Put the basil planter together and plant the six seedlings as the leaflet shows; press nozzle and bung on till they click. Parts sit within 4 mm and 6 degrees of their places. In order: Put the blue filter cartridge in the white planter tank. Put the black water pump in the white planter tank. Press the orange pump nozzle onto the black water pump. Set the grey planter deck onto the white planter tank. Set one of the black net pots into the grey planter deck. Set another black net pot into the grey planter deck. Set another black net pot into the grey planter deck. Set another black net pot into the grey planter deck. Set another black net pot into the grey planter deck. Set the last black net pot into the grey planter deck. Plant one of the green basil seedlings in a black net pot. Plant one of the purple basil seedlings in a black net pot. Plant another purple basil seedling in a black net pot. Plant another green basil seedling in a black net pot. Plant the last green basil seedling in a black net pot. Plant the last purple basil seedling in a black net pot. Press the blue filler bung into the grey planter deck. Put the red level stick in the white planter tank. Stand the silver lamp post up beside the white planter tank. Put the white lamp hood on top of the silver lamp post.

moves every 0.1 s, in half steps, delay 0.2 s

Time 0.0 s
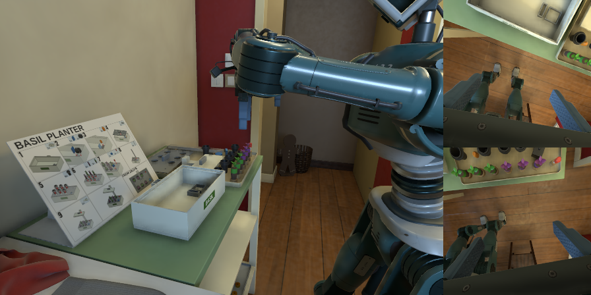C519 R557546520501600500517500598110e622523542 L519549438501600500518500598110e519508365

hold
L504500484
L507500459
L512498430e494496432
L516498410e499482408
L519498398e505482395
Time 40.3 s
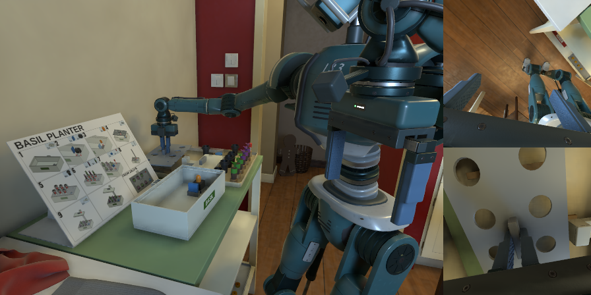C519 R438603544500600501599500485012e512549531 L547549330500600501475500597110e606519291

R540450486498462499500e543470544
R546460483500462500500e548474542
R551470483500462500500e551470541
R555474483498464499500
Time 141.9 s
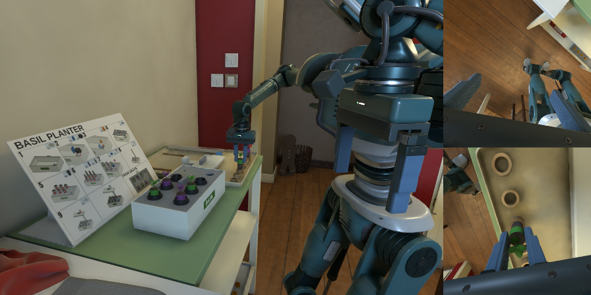C519 R522604512500600499404501529024e575520558 L551549336500600500488500599110e604519289

R479426479
R462422459500502500500
R444434441
R434452431
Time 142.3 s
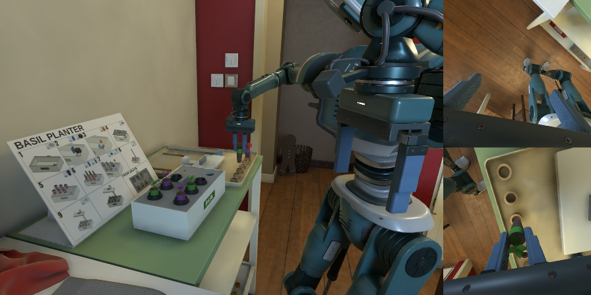C519 R520591511500600500404500529024e576518558 L552549336500600500488500599110e604519289

R428468424500502500500e388546465
R426478421e385536452
R424488420500502500500
R426496421
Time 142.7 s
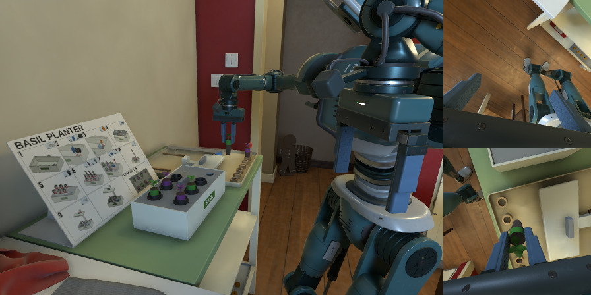C519 R505579495500600500405500530024e551530550 L551549336500600500488500599110e604519289

R424498420500502500500
R424500420
R422502419
R423504422499502502500
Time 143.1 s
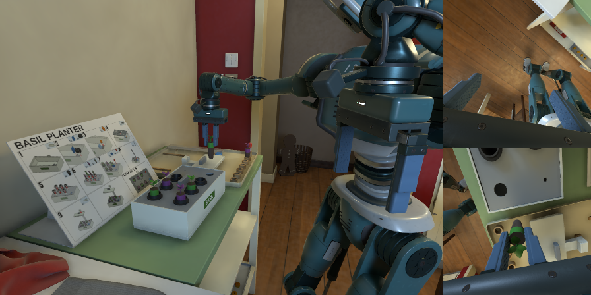C519 R491577480501600500405501531024e535534539 L551549336500600500488500599110e604519289

R425504422
R428506424
R444512441
R461516463
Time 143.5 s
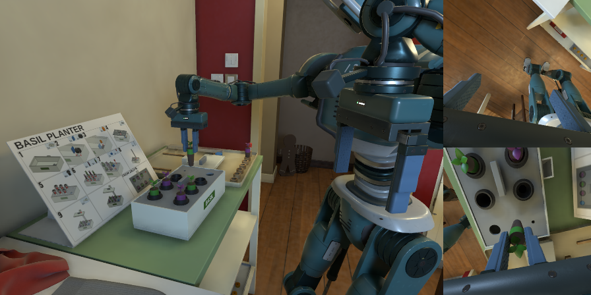C519 R472578460501600500405500532024e517537516 L551549336500600500488500599110e604519289

R479512483
hold
R500502500500502500500
hold
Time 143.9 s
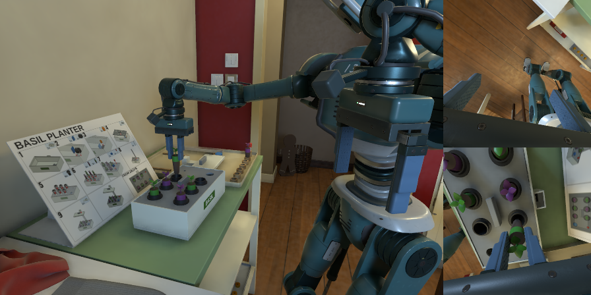C519 R465580453500600501405500532024e514537510 L551549336500600500488500599110e604519289

R500500500500500500500
R500502500
R500512500e501498503
R500522500499500502500
